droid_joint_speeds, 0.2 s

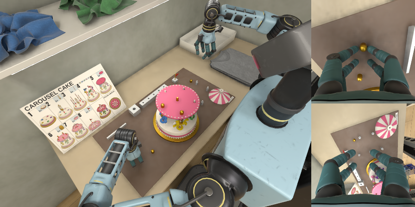R joints 123 78 -111 105 -81 100 48, 426 -390 1118, 0 0 -100, -93 36 0, 31, tips 18 -24 131, 19 24 131, -19 24 131, -19 -24 131. L joints 78 57 -104 114 -106 71 40, 402 215 880, 0 0 -100, 94 -35 0, 19, tips 19 17 132, 19 -18 131, -19 -18 131, -19 18 131. Torso joints 759. Base. Camera 108 334 1664, 43 -44 -79, -76 -65 -6

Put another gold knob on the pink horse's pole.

[0.00, 0.00, 0.00, 0.00, 0.00, 0.00, 0.00, 0.71, 0.000, 0.000, 0.000, 0.000, 0.000, 0.000, 0.000, 0.000, 0.000, 0.000, 0.000, 0.000, -0.03, -0.05, -0.01, -0.06, 0.00, -0.02, -0.01, 0.89, 0.000, -0.011, 0.000, 0.000, -0.003, 0.000, 0.000, -0.010, 0.000, 0.000, 0.010, 0.000, 0.000, 0.000, 0.000, 0.00]
